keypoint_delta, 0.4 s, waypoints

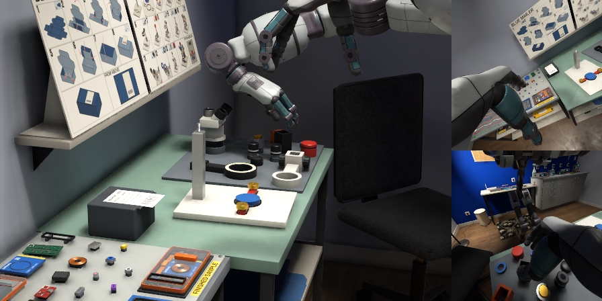R 172 548 2084, 48 82 30, 55 -2 -83, 56, tips 21 19 153, 30 96 155, 6 96 154. L 151 236 1268, 0 100 0, 98 0 -22, 119, tips 22 14 152, 30 -130 154, 6 -130 154. Base. Camera 662, 0 30 96, 100 -1 0

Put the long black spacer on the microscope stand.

R503510513496500506502500499t500500500i500500500m500500500 L500500501 B500500500
